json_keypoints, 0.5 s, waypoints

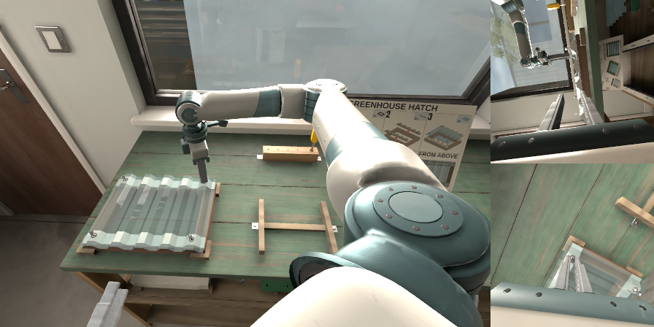R 576 -325 79, -2 1 -100, -89 46 2, 11. L 440 29 68, 67 -74 1, 0 0 -100, 40. Base. Head -45 44. Camera 112 -59 644, 51 -51 -70, -71 -71 0
{"right": {"points": [577.8, -327.2, 198.7, 589.6, -332.6, 78.4, 562.2, -318.3, 79.0]}, "left": {"points": [359.3, 117.5, 67.0, 440.3, 28.8, 37.6, 440.1, 29.0, 97.8]}, "base": [0.0, 0.0, 0.000], "head": [-0.786, 0.768]}

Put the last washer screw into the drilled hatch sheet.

{"right": {"points": [577.5, -326.5, 194.7, 584.6, -329.4, 74.5, 566.8, -320.1, 74.9]}, "left": {"points": [359.1, 117.3, 67.1, 440.2, 28.6, 37.6, 440.0, 28.9, 97.9]}, "base": [0.6, 0.5, 0.000], "head": [-0.787, 0.761]}
